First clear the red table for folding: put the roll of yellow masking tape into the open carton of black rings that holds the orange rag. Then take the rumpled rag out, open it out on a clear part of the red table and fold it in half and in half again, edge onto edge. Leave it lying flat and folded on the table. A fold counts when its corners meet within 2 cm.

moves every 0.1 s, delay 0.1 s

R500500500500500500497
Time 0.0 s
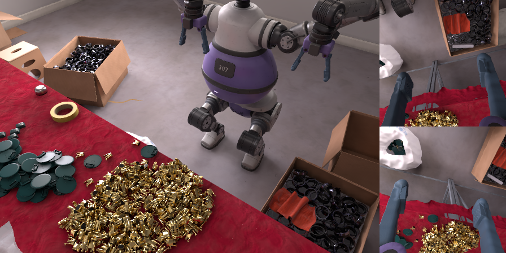C543 R502643512500600500580500440100e470602584 L602648471499600500580501440100e665608520

R492500502499504500500
R481501505496509499492
R465502508493517499500
R450502512491524499494
R442503514489528498500e468498544
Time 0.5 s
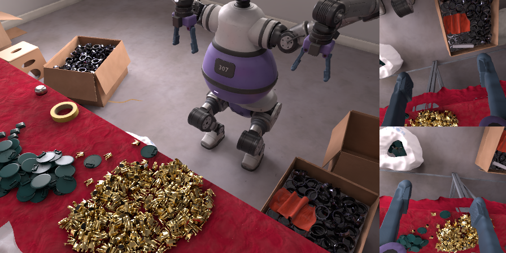C543 R488644515500600490562492422085e460601595 L603648471499600500580501440100e665608520

R440503515489529498493e472499545
R440503514489529499500e476502542
R440503514489529499494e479505539
R440503515489529499500e482506537
R440502515489529499494e485507534
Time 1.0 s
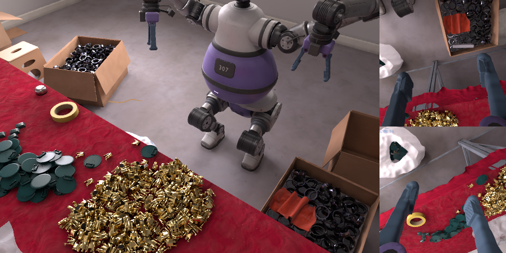C543 R451646524491595469506469405068e446603618 L602648471499600500580501440100e665608520

R440503514489529498500e487508530
R440505513489528498494e489509526
R442507510489528497500e486516520
R444510507488528495500e484521516
R446514503487527494500e484522513
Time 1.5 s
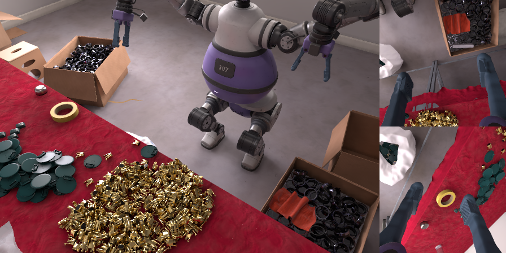C543 R421649529479588458459453422060e438611631 L602648471499600500580501440100e665608520

R449517499485526493500e484525510
R451521495483526491500e485525507
R453525492482525489497e488522503
R455528488481524488500
R457531485480523488500
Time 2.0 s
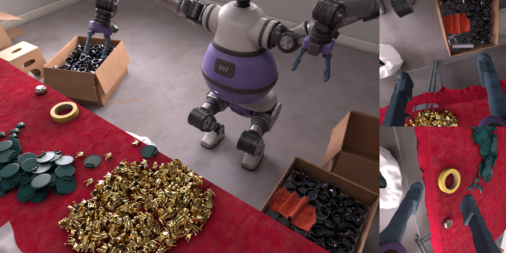C543 R394662526471578444421448468058e431624634 L603648471499600500580501440100e665608520

R458533483479523487500e488529493
R458533482478523487500
R458533482478523487500
R458532482478523486500
R458532482478523486500
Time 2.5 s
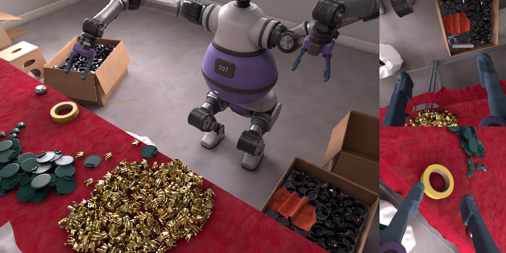C543 R370680516461561431408470525057e426638626 L602648471499600500580501440100e665608520

R458533483479523487500
R464528485482520489500
R473521488486515492500
R485512492491509496500
R495504496
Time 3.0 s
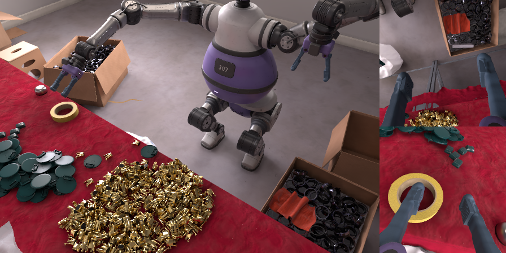C543 R353694510449549429419499558057e426649613 L602648471499600500580501440100e665608520

R499500498499501500500
hold
hold
R499504496
R496510491
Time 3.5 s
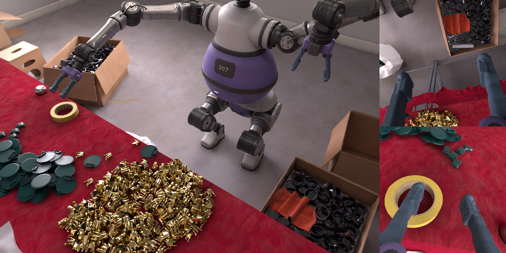C543 R352695508449548429419500559057e426650612 L603648471499600500580501440100e665608520

R493519487
R491527484
R493529487
R495527492500500500500
R497517497
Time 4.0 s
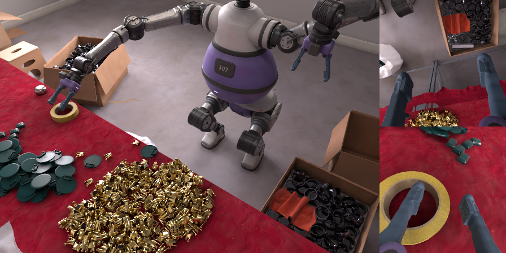C543 R349707502449549429419500559057e430665600 L602648471499600500580501440100e665608520

hold
hold
R500499500500500500483
hold
hold
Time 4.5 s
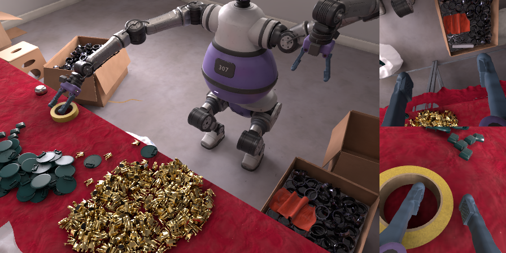C543 R349709502449549429419500559040e431667599 L602648471499600500580501440100e665608520

hold
R500500500500500500482
hold
R500499500500500500481
hold
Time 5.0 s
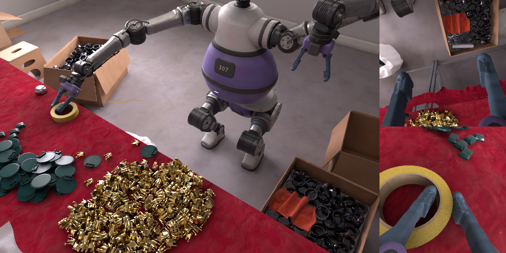C543 R349709502449549429419500559017e431667599 L602648471499600500580501440100e665608520

hold
hold
R503492501
R508484502
R514475504500499500500
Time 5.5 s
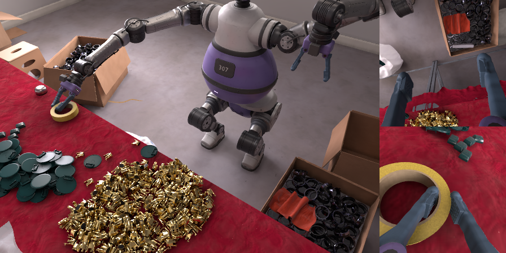C543 R351706502449548429419500559016e429662602 L602648471499600500580501440100e665608520

R521473505500498500500
R532478503500496499500e494464523
R543486499500493499500e494480526 L499501500
R553492495500489499500e493496528 L495504502
R560496492500486499500 L489508504500499500492
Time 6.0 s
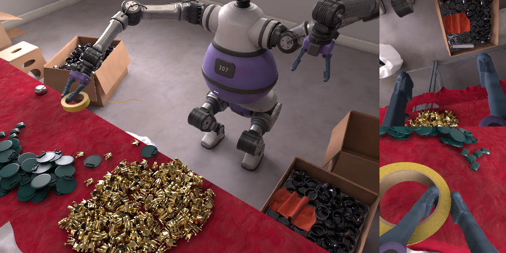C543 R370696503457549424413499549016e426648615 L601649471499600500580501440100e664607519

R564498490499485500500 L478516507500498500500
R565499490499485500500 L467523509500497500486
R564500491500486499500e499498508 L463526511500497500500
R565500491500485499500 L463527512500497500493e478490487
R565501490500485499500 L463527511500496501500e479497480
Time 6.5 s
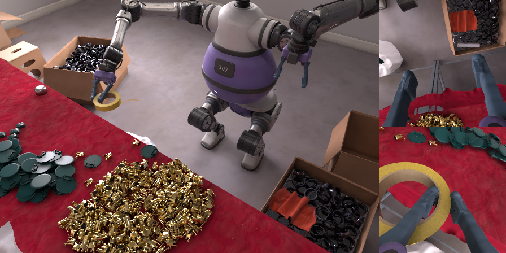C543 R405695498479548415403500524016e424648622 L585661476501600500583500444079e655602514

R564503491500486499500 L462527511500496501494e478502476
R564506492500486500500 L462527511500497501500e476504475
R563507492500486500500 L462526511499497501493e473505475
R563508493500486499500 L463526511500497501500e472509473
R563509493500486499500 L463526511500497501494e471513471
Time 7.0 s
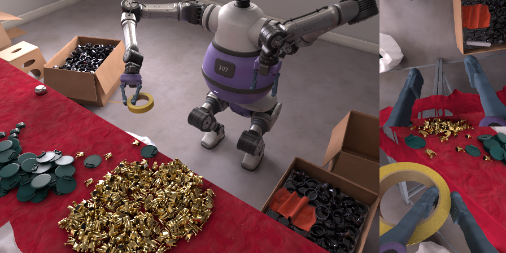C543 R440699494502549413400500498016e425650618 L564675482501600500586499449066e640604500

R562512494500487500500 L462527511500496501500e468516471
R562513495500487500500 L462527511500496501494e466519472
R562514495500487500500 L462526511500497501500e465519475
R562514495500487500500 L462526511500497501493e462516480
R561515495500487499500 L462527511500496501500e459513485
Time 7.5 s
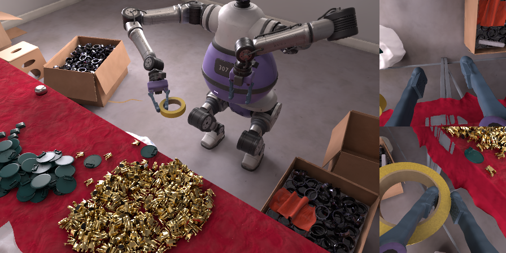C543 R475706491523549416404499473016e427658607 L543690489501600500589499455048e619612486

R560515496500487499500 L464525511500496501497e462517487
R561514496500487500500 L471520509e471520488
R559513496500487500500 L479514505500498501500e482522488
R547510496500490500500 L489507502e492515492
R533508498500493500500 Le499506497
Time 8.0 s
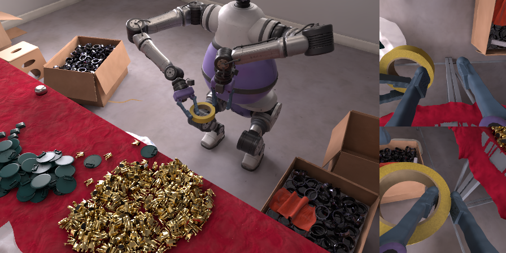C543 R507714489542549424413500452016e435664591 L530700492501600500591499459045e605622480

R517504500
R505501500500499499500
hold
hold
L500507500
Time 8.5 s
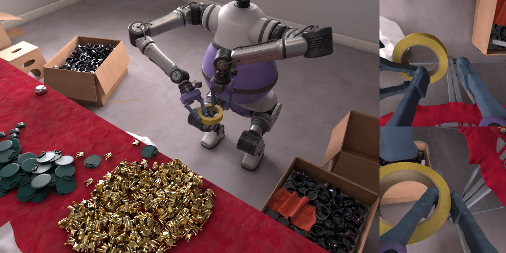C543 R511715489545549425414500449016e436665589 L530700492500600500591500459045e605622480

L499515500e497509496
L499524501e496515493
L500530501500500500497e495519492
L501529501e496518493
L500524501e497516494
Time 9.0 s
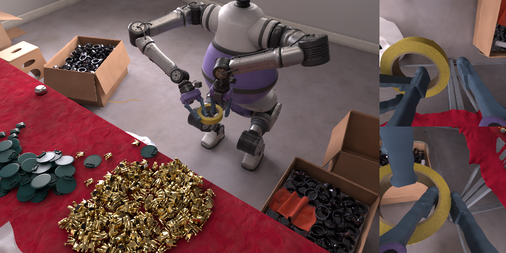C543 R511715489545549425414500449016e436665589 L530713493501600500591500460042e603630477

L500513501
hold
hold
L500500500500500501487
hold
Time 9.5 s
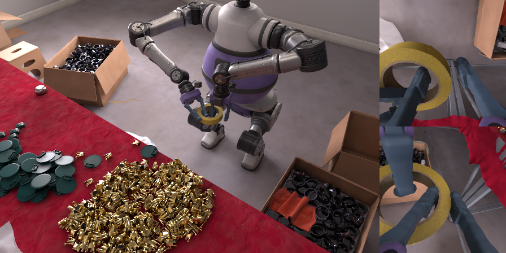C543 R511715489545549425414500449015e436665589 L530716493500600500591500459041e602632476

hold
L500499500
L500499500500500499488
hold
hold
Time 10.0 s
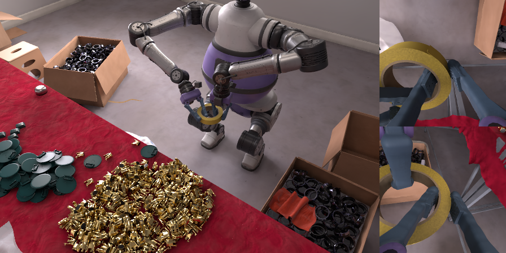C543 R511715489545549425414500449015e436665589 L530716493501600500591500459017e602632476

hold
L500500500500500501491
hold
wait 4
R501499500500500500508
R502499501500500500516
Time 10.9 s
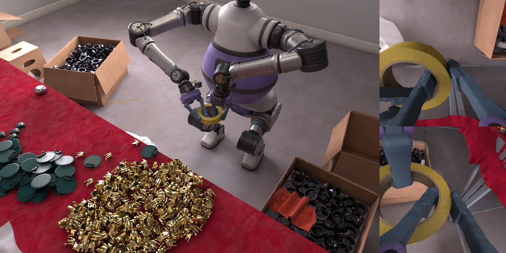C543 R511714489545549425414500449015e436665589 L530716493500600500592500460015e603632476

R503499501
R502499502500500500514
R501494503
R499489506
R494483512
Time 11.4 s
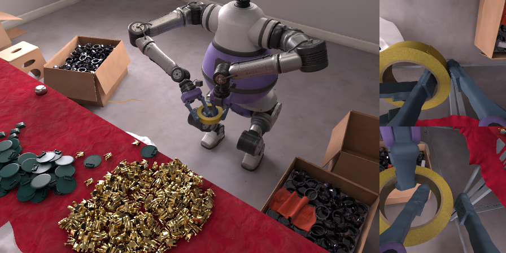C543 R512712490545548425414500449042e435664590 L530716493500600500591500459015e603632476

R489479519500499500500
R484481524498498502500
R479487526496497506500e486482531 L501499499
R475494522492494512500e488482530 L509499496
R473499516487490519503 L520498492
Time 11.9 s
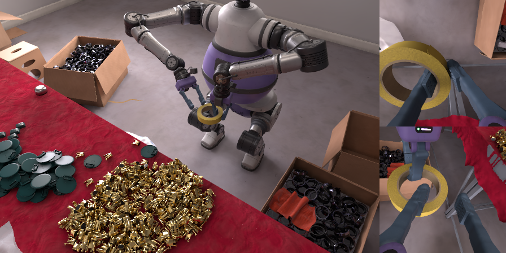C543 R502703503544547424417488445042e428655604 L531716492500600500591500459015e605633476

R471501512484488523500 L534498487500500500500e533490502
R470504512483488524500e492505528 L544501484e542489505
R470504511483488524500e493510529 L551506485500501499500e547493507
R470504511483488524500e495507527 L555512486e549496510
R470503510483487525500e496502525 L559516486500502499500e550496514
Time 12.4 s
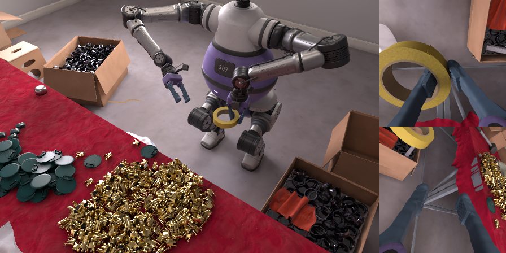C543 R487705509542542419444442441045e424656620 L553718485500600500591500459015e628629479

R470503511482487525500 L561518488e555508516
R470503511482487525503 L561519488499501499500
R472503510483488524500 L560520488499501499500
R477503508486490520500 L550518491500502499500
R483504507489493516500e500499509 L539515494
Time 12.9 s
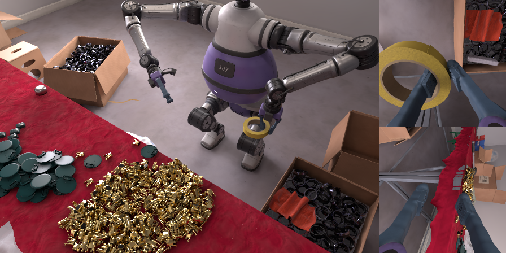C543 R471706515544534417492409459047e423654630 L585728479499600500590501456015e661643491

R485503505489494515500e500499507 L536513494
R487503504489494515500 L535514494499500499500
R489504504489495515500 L535517495e530573543
R490505504488495515500e500511508 L536518496500500499500e520557543
R490505504486494516500e500512507 L542521496e516541544
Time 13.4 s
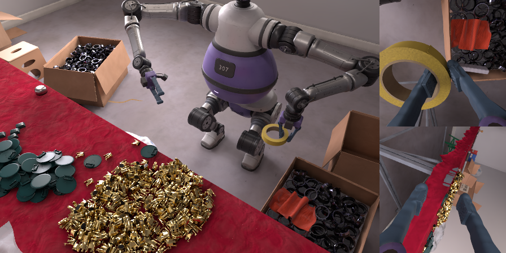C543 R463708517545528415523405480048e423657635 L604737477499600500589501455015e678677512

R491507503483494520500e500517507 L550527495e515531548
R492510503481494523500e501519505 L556532496
R491509503479494524500e501520505 L558534496e509520547
R491510503479493525500e502519504 L559534496e503522544
R492510503479494525500e502515500 L558534497e499521538
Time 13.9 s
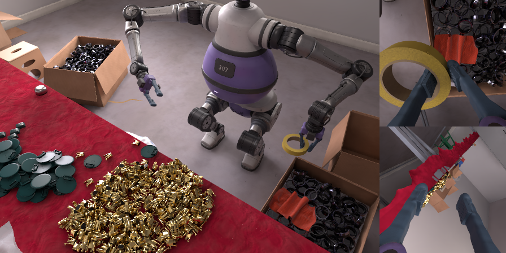C543 R458713519546516413560422517048e424667638 L632753475499600501589501455015e683692538

R492509503479494524500e502514499 L557535497e499513529
R492510503479493524500e502515497 L556535497
R492510503479493525500e501509493 L552535497
R492510503479494525500e501508492 L543537498
R493509503481494522500e501507492 L533539499
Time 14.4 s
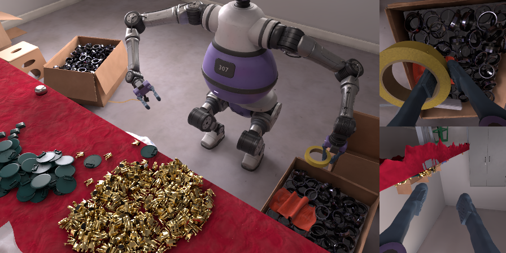C543 R453719521553503415583476551048e424673635 L662776474499600500589501455015e682697548

R495507503486495517500e501505493 L523541500
R497505502490497511500e501503496 L514539500500500499500
R498502501495499505500e500501497 L508530500
R499501500 L505519500
L503508501
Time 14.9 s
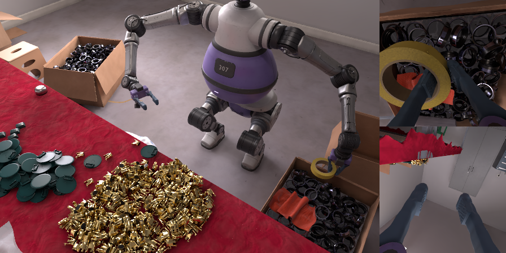C543 R451721522557500418582500557048e425675633 L669793474500600500589500455015e679703545

L501502501
hold
hold
L500507500
L500516500
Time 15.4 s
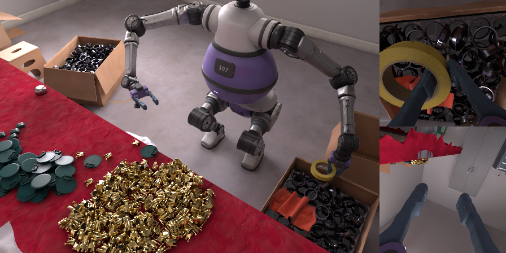C543 R452721522557500418582500557048e425675633 L669795474500600500589500455015e678704545

L500527500
L500535500
L501534500
L501529500
L500523500
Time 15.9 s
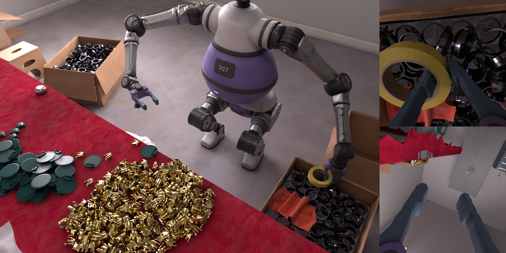C543 R452721522557500418582500557048e425675633 L669811474500600500589500455015e671713541

L500517500
L500513500
L500511500
L500507500
hold
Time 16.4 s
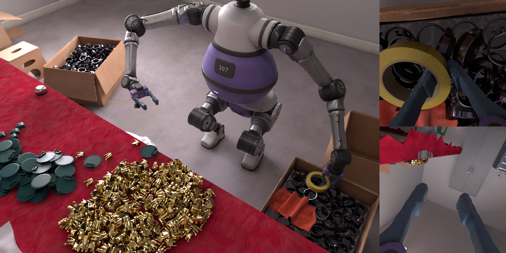C543 R452721522557500418582500557048e425675633 L669820474500600500589500455015e666717538

hold
L500500501500500500509
hold
L500500500501500500517
L500499499
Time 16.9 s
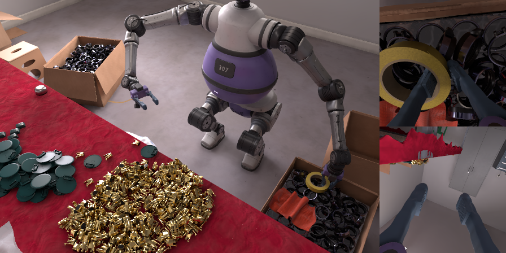C543 R452721522557500418582500557048e425675633 L669820474500600500589500455032e666717539

hold
hold
L500496500500500500510
L500489500
L499481500
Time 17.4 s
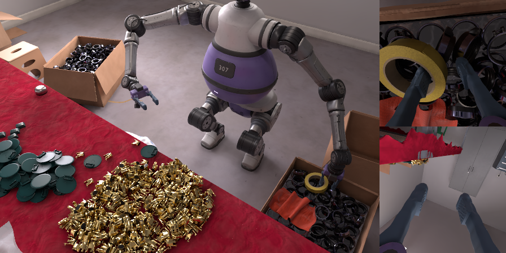C543 R452721522557500418582500557048e425675633 L669818474500600500589500455042e668715539

L498473499499501500500
L492473495499503500500
L483481491499506501500
L474491486499508502503
L466498482498511502500
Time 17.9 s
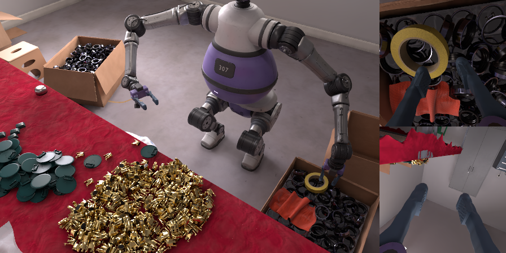C543 R452721522557500418582500557048e425675633 L662806470499600498585500447042e672711540

L462502480497512502505
L462503480497512502500
L466502482498511502500
L475502486498509502500
L485501492499506502500
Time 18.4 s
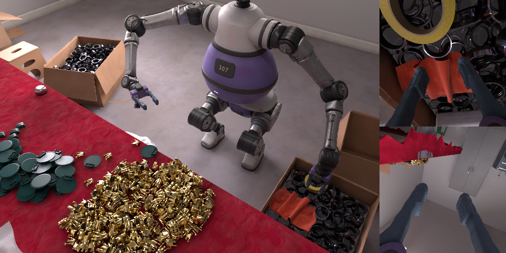C543 R452721522557500418582500557048e425675633 L643807460495600494572500431047e666715532

L493501497
L498500499
hold
hold
L499509498499500500500
L497519496499501500500
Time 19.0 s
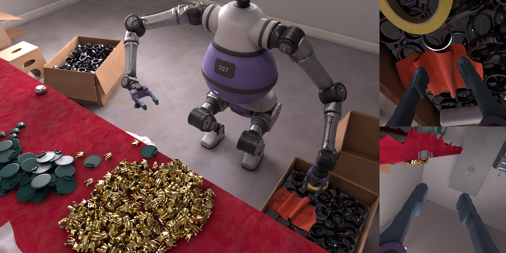C543 R452721522557500418582500557048e425675633 L641808459494600494570500429047e664716531

L496528495499502501500
L496532494499502501500
L497531495
L498526498500501500483
L499516500
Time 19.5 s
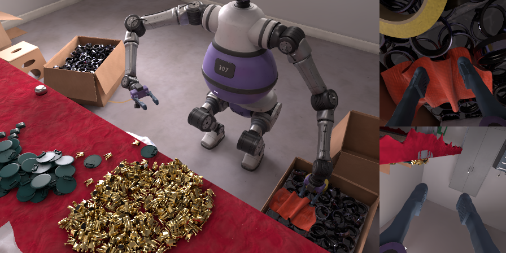C543 R452721522557500418582500557048e425675633 L640824457492599493568500427047e652723525

L500507500499500500467
L501503500
L500502500500500500472
hold
L500499500
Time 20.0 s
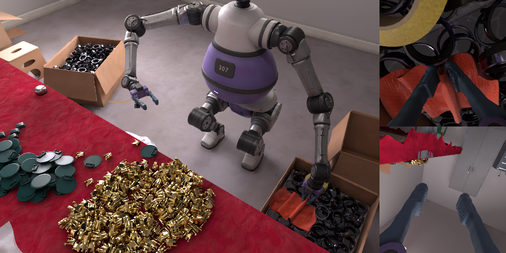C543 R452721522557500418582500557048e425675633 L639827456492599493568500427002e650724524

L501498500
L500498500
hold
hold
hold
